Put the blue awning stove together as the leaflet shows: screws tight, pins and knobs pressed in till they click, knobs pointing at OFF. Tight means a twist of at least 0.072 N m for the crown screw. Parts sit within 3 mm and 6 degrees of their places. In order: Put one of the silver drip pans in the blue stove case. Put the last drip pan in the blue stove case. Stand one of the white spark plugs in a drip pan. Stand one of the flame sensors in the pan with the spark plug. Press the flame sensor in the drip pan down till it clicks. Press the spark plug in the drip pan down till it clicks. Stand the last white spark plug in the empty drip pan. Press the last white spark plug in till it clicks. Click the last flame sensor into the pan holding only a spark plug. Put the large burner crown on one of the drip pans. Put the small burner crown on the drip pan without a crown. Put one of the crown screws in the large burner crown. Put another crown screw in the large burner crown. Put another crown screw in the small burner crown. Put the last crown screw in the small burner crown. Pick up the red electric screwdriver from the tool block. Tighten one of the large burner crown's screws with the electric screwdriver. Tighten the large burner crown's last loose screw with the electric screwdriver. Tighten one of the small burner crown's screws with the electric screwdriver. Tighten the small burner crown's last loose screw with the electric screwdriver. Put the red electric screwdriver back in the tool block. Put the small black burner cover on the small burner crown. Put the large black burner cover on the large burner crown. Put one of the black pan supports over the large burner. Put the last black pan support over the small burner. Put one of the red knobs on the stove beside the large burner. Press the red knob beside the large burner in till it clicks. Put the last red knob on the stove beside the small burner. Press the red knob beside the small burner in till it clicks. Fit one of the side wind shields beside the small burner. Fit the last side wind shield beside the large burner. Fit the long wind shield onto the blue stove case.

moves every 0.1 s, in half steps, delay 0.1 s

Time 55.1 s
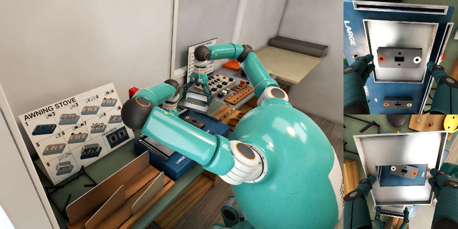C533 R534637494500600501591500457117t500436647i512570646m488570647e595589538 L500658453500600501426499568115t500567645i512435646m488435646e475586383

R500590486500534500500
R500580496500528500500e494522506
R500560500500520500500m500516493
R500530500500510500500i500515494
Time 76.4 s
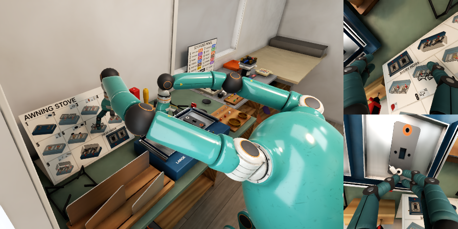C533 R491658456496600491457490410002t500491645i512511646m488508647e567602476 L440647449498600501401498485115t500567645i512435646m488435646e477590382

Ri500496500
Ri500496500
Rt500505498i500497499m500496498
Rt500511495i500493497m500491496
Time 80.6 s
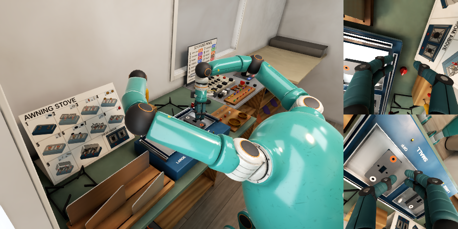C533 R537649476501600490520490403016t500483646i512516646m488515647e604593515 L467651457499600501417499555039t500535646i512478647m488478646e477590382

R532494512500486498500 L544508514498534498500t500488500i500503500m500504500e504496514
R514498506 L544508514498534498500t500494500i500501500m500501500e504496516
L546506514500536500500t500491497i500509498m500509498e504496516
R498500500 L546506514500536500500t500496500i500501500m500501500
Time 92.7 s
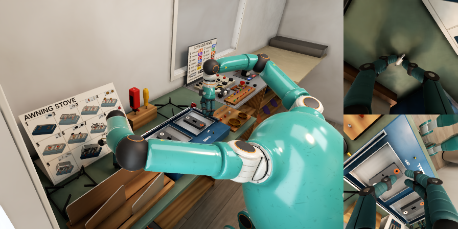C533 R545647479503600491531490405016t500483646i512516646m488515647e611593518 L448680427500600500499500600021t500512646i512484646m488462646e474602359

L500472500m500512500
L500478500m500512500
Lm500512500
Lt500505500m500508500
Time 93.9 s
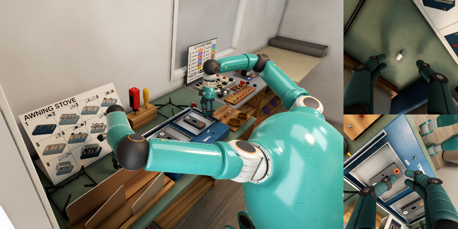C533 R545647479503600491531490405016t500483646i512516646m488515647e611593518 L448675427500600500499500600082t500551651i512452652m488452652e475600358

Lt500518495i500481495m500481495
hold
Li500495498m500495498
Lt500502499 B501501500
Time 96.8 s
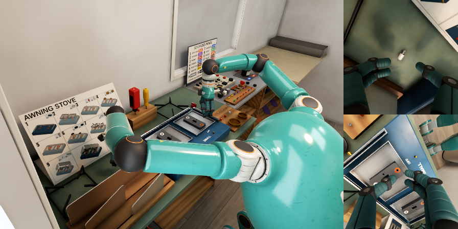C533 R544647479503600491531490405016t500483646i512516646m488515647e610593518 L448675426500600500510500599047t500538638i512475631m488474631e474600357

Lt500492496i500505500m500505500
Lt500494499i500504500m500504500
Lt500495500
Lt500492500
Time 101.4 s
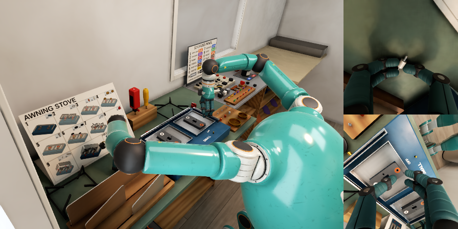C533 R544647479503600491531490405016t500483646i512516646m488515647e610593518 L449685426500600500510500599006t500512629i512489631m488490630e473604358

Lm500498500
Lm500497501
hold
Lm500497501
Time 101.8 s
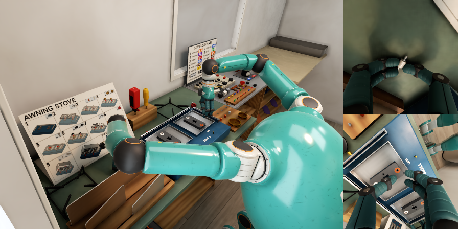C533 R544647479503600491531490405016t500483646i512516646m488515647e610593518 L449685426500600500510500599006t500512629i512489631m488488631e473604358

hold
hold
Lt500499499m500497501
hold
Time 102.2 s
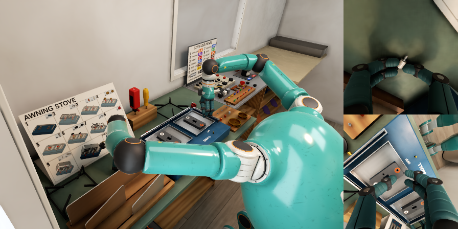C533 R544647479503600491531490405016t500483646i512516646m488515647e610593518 L449685426500600500510500599007t500512629i512489631m488486631e473604358

hold
L500496500
L500492500
L500488500m500497501
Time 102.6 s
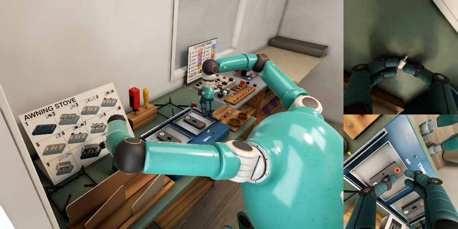C533 R544647479503600491531490405016t500483646i512516646m488515647e610593518 L449685426500600500510500599008t500512629i512489631m488485632e473603358

L500490500m500497501
L500494500
Lm500497501
Lm500497501
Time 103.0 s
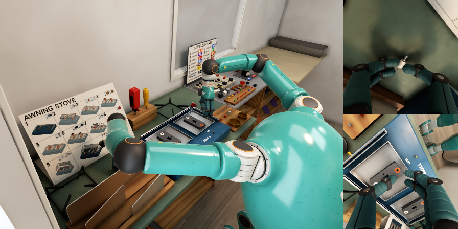C533 R544647479503600491531490405016t500483646i512516646m488515647e610593518 L449683426500600500510500599010t500512629i512489631m488482633e473603358

hold
hold
L500472500500498500500
L498444500498492498500
L498428502496482492500
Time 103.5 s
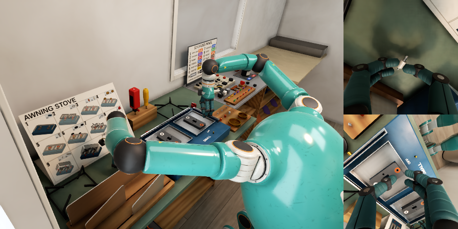C533 R544647479503600491531490405016t500483646i512516646m488515647e610593518 L448679426500600500509500600011t500512629i512489631m488480633e473602357

L500426502494472486500
L502428504492466482500e502480520
L508432506492466482500
L518444512496466484500
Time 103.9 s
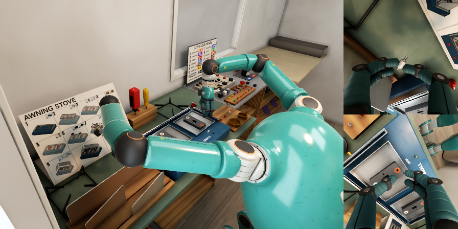C533 R544647479503600491531490405016t500483646i512516646m488515647e610593518 L449663426511599497487505599011t500512629i512489631m488479633e474599359

L530458520498466484500
L542474526502468482500
L552486534504468482500
L560496538506466482500
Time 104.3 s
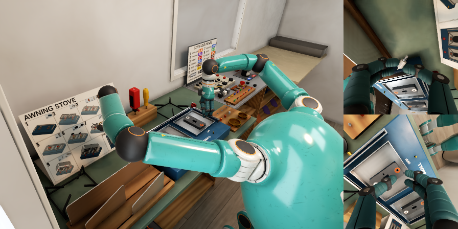C533 R544647479503600491531490405016t500483646i512516646m488515647e610593518 L457654431524597501464508593011t500512629i512489631m488479633e474597362

L566500540506466480500
L566502538506466480500
L568502540506466482500e502496492
L568502540506466482500e502494494
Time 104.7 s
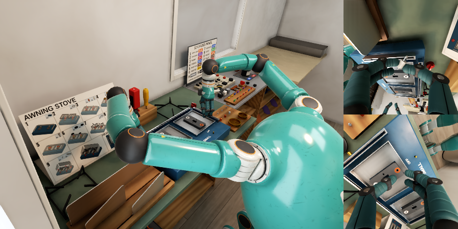C533 R544647479503600491531490405016t500483646i512516646m488515647e610593518 L472654440536592512442512581011t500512629i512489631m488479633e474597361

L568500540506466482500
L566502540506466482500
L566500540506466482500
L566500540506468480500
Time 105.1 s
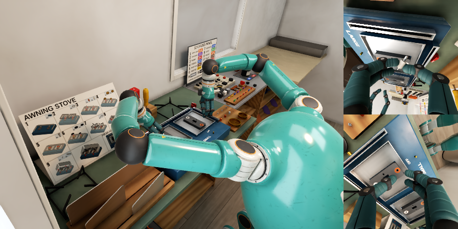C533 R544647479503600491531490405016t500483646i512516646m488515647e610593518 L487655449543587526425517564011t500512629i512489631m488479633e474597360

L566502540506468480500
L568502540506466482500
L566500538506466482500
L558500534506472484500e500496506
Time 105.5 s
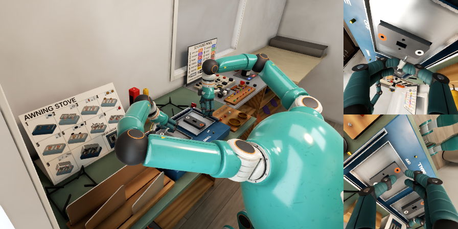C533 R544647479503600491531490405016t500483646i512516646m488515647e610593518 L502655458546579541414526544011t500512629i512489631m488479633e474597360

L546500528504478488500e500494508
L526500516502488494500e500496504
L508502504502496498500e500500498
L500500500e500500496
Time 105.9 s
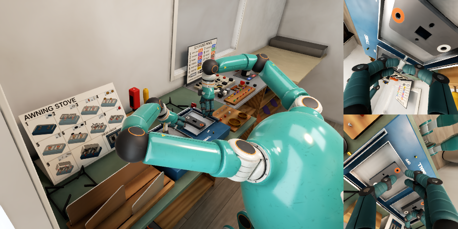C533 R544647479503600491531490405016t500483646i512516646m488515647e610593518 L510655464545575549411532533011t500512629i512489631m488479633e474597361

Le500500498
hold
hold
hold
L500510500
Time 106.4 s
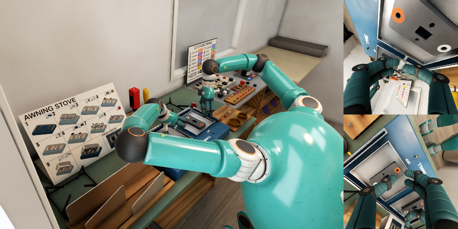C533 R544647479503600491531490405016t500483646i512516646m488515647e610593518 L510655463545574549411532533011t500512629i512489631m488479633e474597361

L500522500
L500526498
L500526498
L500526500
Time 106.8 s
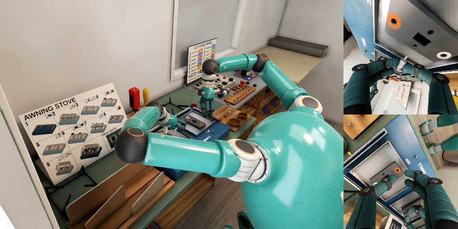C533 R544647479503600491531490405016t500483646i512516646m488515647e610593518 L510659463545574549411532533011t500512629i512489631m488479633e473598362

L500524500500502500500
L496514496
L494504492
L492498490
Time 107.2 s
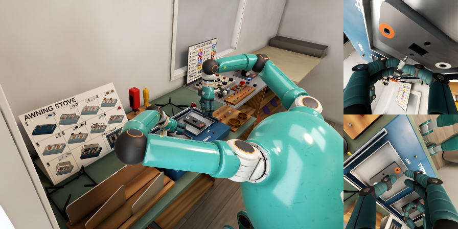C533 R544647479503600491531490405016t500483646i512516646m488515647e610593518 L509663463545574549412532534011t500512629i512489631m488479633e473600362

L492494492
L492494492
L492494492
L492496490
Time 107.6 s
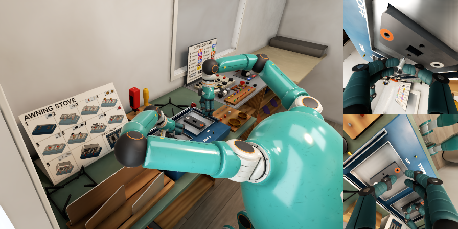C533 R544647479503600491531490405016t500483646i512516646m488515647e610593518 L508662461545574549411532534011t500512629i512489631m488479633e473599360

L492496492
L496492496
L500490500
L502488502
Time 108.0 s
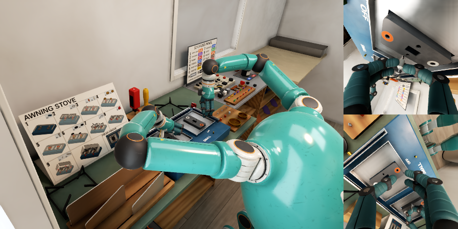C533 R544647479503600491531490405016t500483646i512516646m488515647e610593518 L507661460545574549411532534011t500512629i512489631m488479633e474599358

L504488504
L504488504
L504488504
L502486502
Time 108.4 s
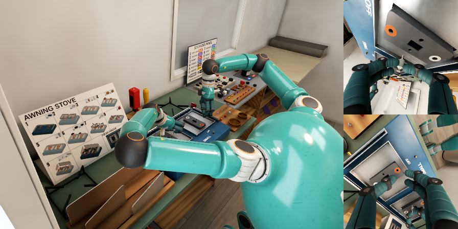C533 R544647479503600491531490405016t500483646i512516646m488515647e610593518 L507658460545574549411532534011t500512629i512489631m488479633e474599358

L502488502
L502492502
hold
L500500500
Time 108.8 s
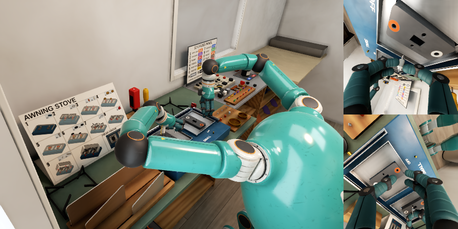C533 R544647479503600491531490405016t500483646i512516646m488515647e610593518 L508656461545574549411532534011t500512629i512489631m488479633e474598358

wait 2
L480490502
L460482504
L452490504
L452504504
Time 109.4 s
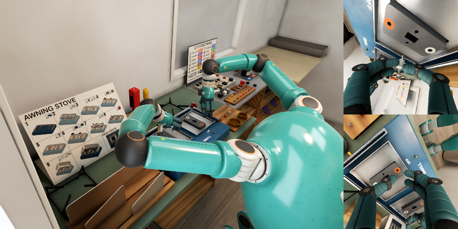C533 R544647479503600491531490405016t500483646i512516646m488515647e610593518 L503654461545574549411532534011t500512629i512489631m488479633e474598358

L454514506
L462520506
L478516502
Le502492500
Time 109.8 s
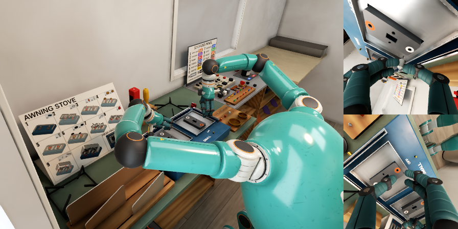C533 R544647479503600491531490405016t500483646i512516646m488515647e610593518 L494656462546574549412532534011t500512629i512489631m488479633e473600360

hold
hold
hold
hold
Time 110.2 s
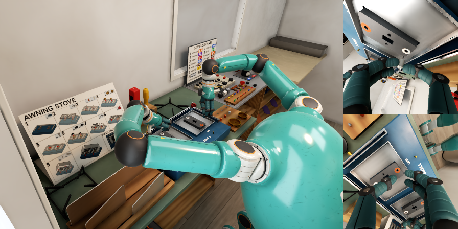C533 R544647479503600491531490405016t500483646i512516646m488515647e610593518 L493657462546574549412532534011t500512629i512489631m488479633e473599360

hold
L500504500508500502500
L500510500518500506500
L500512498518500506500
L500510498514500504500
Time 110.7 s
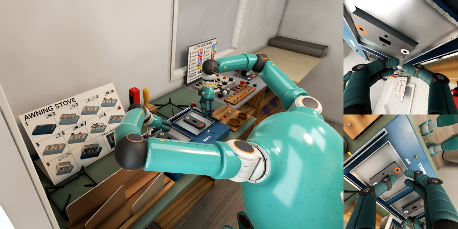C533 R544647479503600491531490405016t500483646i512516646m488515647e610593518 L493658462544571555411526537011t500512629i512489631m488479633e474600358

L500510500508498502500
L500512500
L500512500
L500510500
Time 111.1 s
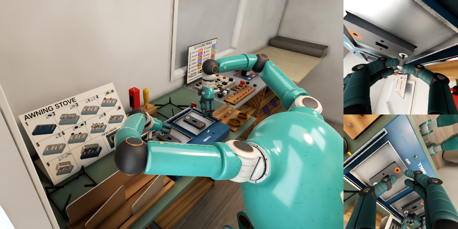C533 R544647479503600491531490405016t500483646i512516646m488515647e610593518 L493661462542569559410523537011t500512629i512489631m488479633e474601355

L500508500
L500504500
hold
hold
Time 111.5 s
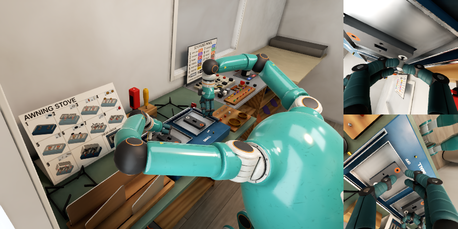C533 R544647479503600491531490405016t500483646i512516646m488515647e610593518 L493662462542569559410523537011t500512629i512489631m488479633e474601355

hold
L500506500
L500508500
L500508500
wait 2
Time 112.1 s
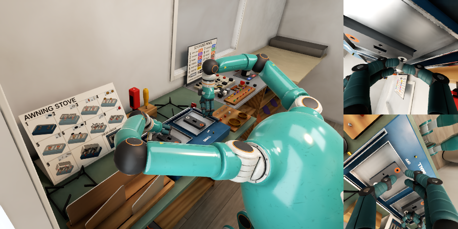C533 R544647479503600491531490405016t500483646i512516646m488515647e610593518 L493663462542569559410523537011t500512629i512489631m488479633e474602356

hold
hold
L500498500
L500496500
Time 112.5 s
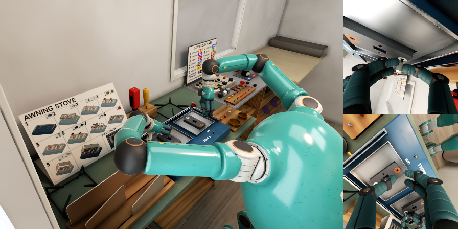C533 R544647479503600491531490405016t500483646i512516646m488515647e610593518 L493663462542569559410523537010t500512629i512489631m488479633e474602356

hold
hold
L500498500
hold
hold
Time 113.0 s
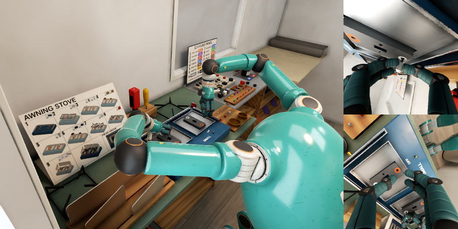C533 R544647479503600491531490405016t500483646i512516646m488515647e610593518 L493662462542569559410523537010t500512629i512489631m488479633e474601355

hold
L500502500m500488504
hold
Lm500488503
Lm500488502
Lm500487502
